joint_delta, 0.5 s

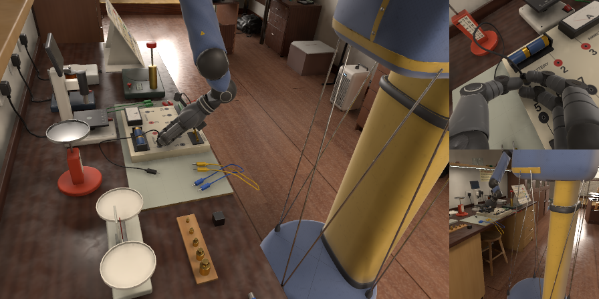R joints 81 21 -137 112 -49 -70 -62, 679 -134 823, 70 -9 -70, -39 -88 -27, 0, tips 0 -14 161, 15 12 161, -15 1 157. Torso joints 892. Base. Camera 733 730 1431, -24 -77 -59, -97 23 9

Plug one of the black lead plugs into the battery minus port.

R500499499499502500500513t500493499i500507500m500512501
